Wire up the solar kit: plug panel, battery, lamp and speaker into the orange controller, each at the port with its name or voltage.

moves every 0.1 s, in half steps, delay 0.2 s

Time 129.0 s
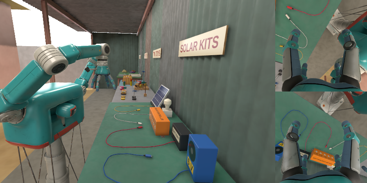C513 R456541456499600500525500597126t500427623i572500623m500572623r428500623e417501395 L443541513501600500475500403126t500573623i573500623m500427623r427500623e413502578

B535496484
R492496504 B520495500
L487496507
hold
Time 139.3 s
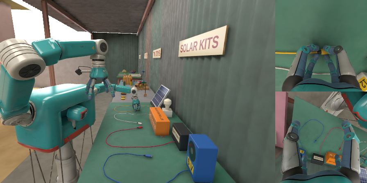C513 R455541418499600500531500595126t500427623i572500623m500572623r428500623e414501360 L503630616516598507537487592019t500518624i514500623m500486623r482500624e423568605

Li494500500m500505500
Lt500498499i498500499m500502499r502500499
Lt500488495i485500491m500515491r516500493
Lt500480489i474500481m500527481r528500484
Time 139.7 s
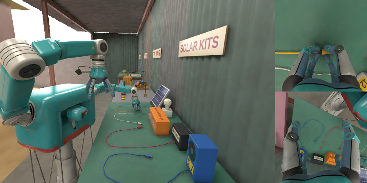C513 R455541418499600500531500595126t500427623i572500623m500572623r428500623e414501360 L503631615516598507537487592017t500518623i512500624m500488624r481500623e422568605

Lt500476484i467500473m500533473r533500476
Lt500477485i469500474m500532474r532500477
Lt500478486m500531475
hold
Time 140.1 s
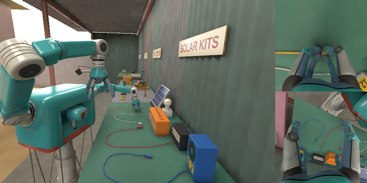C513 R455541418499600500531500595126t500427623i572500623m500572623r428500623e414501360 L503631615516598507537487592011t500514622i509500622m500490622r484500623e422568605

L500500500i470500476
hold
hold
hold
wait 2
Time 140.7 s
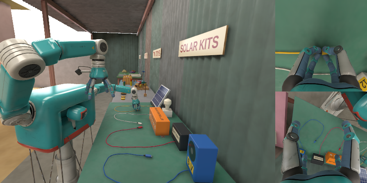C513 R455541418499600500531500595126t500427623i572500623m500572623r428500623e414501360 L503631615517598508537487592011t500514622i509500622m500490622r484500623e423568605

hold
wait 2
L500482496
L501466486
L504456462498506500500
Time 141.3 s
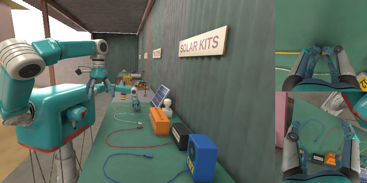C513 R455541418499600500531500595126t500427623i572500623m500572623r428500623e414501360 L503630615516598507537487592011t500514622i509500622m500490622r484500623e422568605

L504460436498510500500
L507472411500514500500
L508484395500514500500
L507490387498514500500
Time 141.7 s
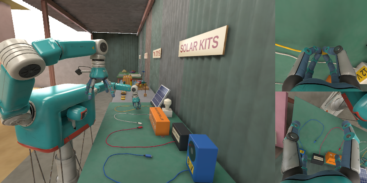C513 R455541418499600500531500595126t500427623i572500623m500572623r428500623e414501360 L504622602517598506543487589011t500514622i509500622m500490622r484500623e423564605

L507488387498516500500
L507490387498516500500
L509490387498516500500
L508490395498514500500e551474481
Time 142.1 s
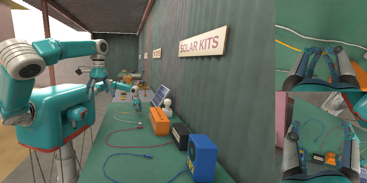C513 R455541418499600500531500595126t500427623i572500623m500572623r428500623e414501360 L506621578517598504553487584011t500514622i509500622m500490622r484500623e430559603

L506490401498512500500e549516483
L508494403498512500500e553558483
L514496403500514500500
L517496413500512500500
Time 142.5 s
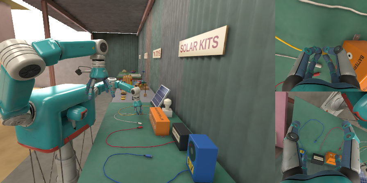C513 R455541418499600500531500595126t500427623i572500623m500572623r428500623e413501360 L508620554517599502562488578011t500514622i509500622m500490622r484500623e441561599

L518498429498508500500
L511498455498504498500
L505498482
hold
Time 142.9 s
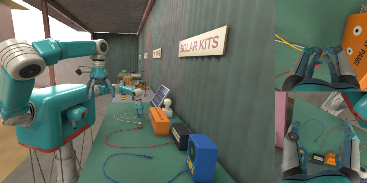C513 R455541418499600500531500595126t500427623i572500623m500572623r428500623e413501360 L512620541517598500565488575011t500514622i509500622m500490622r484500623e452572594

hold
hold
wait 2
L520498503502500500500
L540500504
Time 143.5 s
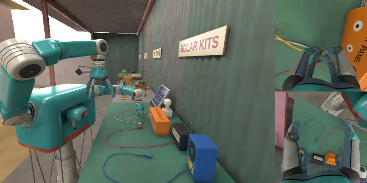C513 R455541418499600500531500595126t500427623i572500623m500572623r428500623e414501360 L512620541517598500565488575011t500514622i509500622m500490622r484500623e452572593

L542500502
L534500502
L522496503
L516496501
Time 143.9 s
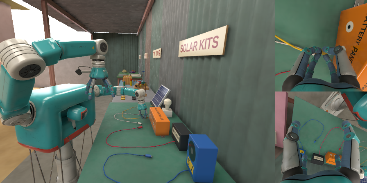C513 R455541418499600500531500595126t500427623i572500623m500572623r428500623e414501360 L519620542517599501565488575011t500514622i509500622m500490622r484500623e457575590

L512498501
L510498501502500498500
L510496501502500494500
L512494501500500492500
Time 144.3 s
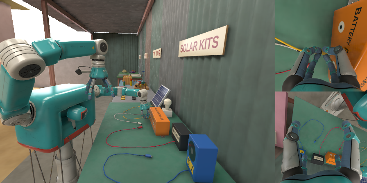C513 R455541418499600500531500595126t500427623i572500623m500572623r428500623e413501360 L523621542517599501565488575011t500514622i509500622m500490622r484500623e459576588

L516494501499500490500
L518494501499500490500
hold
hold
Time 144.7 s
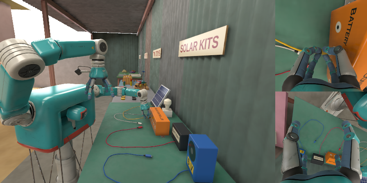C513 R455541418499600500531500595126t500427623i572500623m500572623r428500623e413501360 L524620542521598502565485574011t500514622i509500622m500490622r484500623e458576589

L514494501
hold
hold
L516494501
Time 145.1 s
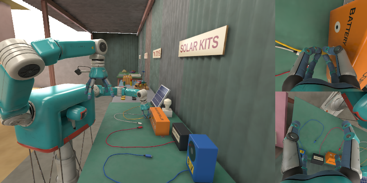C513 R454541418499600500531500595126t500427623i572500623m500572623r428500623e414501360 L524620542522598501565484574011t500514622i509500622m500490622r484500623e458576589

L520494501
L524494501
L524494501
L518494501
hold
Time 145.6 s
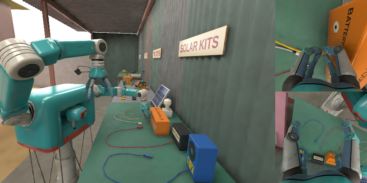C513 R454541418500600500531500595126t500427623i572500623m500572623r428500623e414501360 L525620542522598501565484574011t500514622i509500622m500490622r484500623e459576588

hold
hold
L510496501500500498500t500482489i474500480m500527479r528500480
L504496500500500500500t500497496i492500493m500509492r511500492
L502498500t500514501i516500501m500485500r489500500
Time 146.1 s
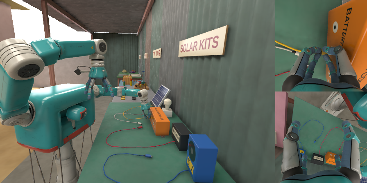C513 R454541418500600500531500595126t500427623i572500623m500572623r428500623e414501360 L525620542522598501565485574011t500514622i509500622m500490622r484500623e459576588

L498498500t500520502i525500502m500476501r481500501
Lt500522502i527500501m500474501r478500501
L500492502t500519501i518500501m500483501r486500501
L500484502t500514500i507500500m500493500r494500500
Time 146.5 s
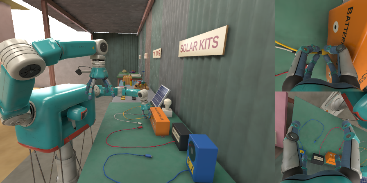C513 R455541418499600500531500595126t500427623i572500623m500572623r428500623e414501360 L524621542521598501565485574037t500526623i524500623m500476623r474500623e459576588

L496472500i501500500m500499500r499500500
L485460491500498500500t500507500i499500500r501500500
L471456478500494502500t500503500
L456462459500488504500t500495500
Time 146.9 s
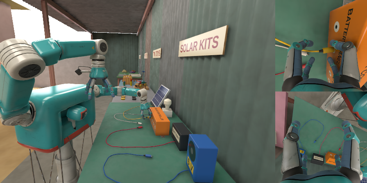C513 R455541418499600500531500595126t500427623i572500623m500572623r428500623e414501360 L523617542522598502564484575063t500541623i536500623m500465623r465500623e458574589

L449476443500484504500t500493500
L452506433498482504500t500493500
L460536432498480504500
L464548440500482504500t500498500
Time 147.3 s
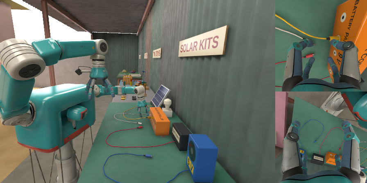C513 R455541418499600500531500595126t500427623i572500623m500572623r428500623e414501360 L514611532520598504557485581060t500538623i535500623m500465623r465500623e462575586

L467546452500486502500
L472538464498490502500
L478528473
L487514485
